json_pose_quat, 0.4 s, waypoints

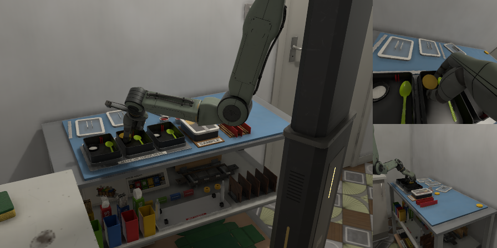R 601 79 874, 24 12 -96, 51 -86 1, 24, tips 20 27 148, 20 85 150, 8 54 76, -13 51 67. Base. Camera -414 986 1599, 55 -70 -45, -78 -62 1
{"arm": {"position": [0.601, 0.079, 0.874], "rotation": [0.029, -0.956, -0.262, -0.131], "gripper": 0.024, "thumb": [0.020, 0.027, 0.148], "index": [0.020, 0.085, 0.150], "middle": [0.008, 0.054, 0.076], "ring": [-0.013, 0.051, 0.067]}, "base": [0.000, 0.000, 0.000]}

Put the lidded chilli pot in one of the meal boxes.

{"arm": {"position": [0.599, 0.079, 0.874], "rotation": [0.034, -0.955, -0.267, -0.124], "gripper": 0.023, "thumb": [0.020, 0.026, 0.148], "index": [0.020, 0.086, 0.150]}}
